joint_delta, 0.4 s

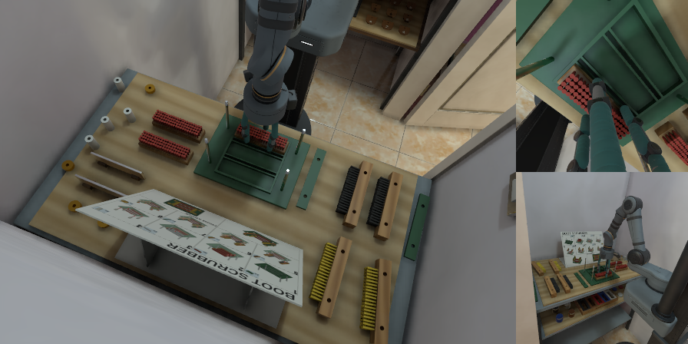R joints -13 1 18 141 -6 26 -85, 443 84 58, -1 0 -100, 100 -1 -1, 62. Torso joints 756. Base. Camera 887 205 838, -40 -11 -91, -37 93 5

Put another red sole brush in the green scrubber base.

R492525405450454669438500 B500500500
